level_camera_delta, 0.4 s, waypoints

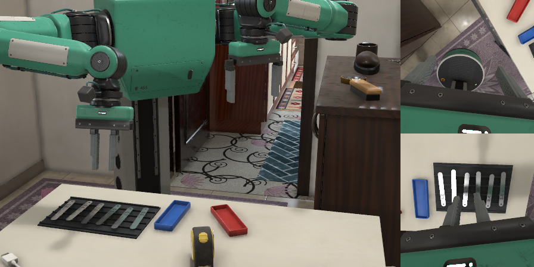R -203 394 1039, -5 97 -25, -100 -3 7, 24. L 121 286 1207, 0 100 0, -89 0 -46, 110. Camera 514, 0 30 95, 100 1 0

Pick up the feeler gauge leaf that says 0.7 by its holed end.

R544573507489521499500 L500500500500500500500
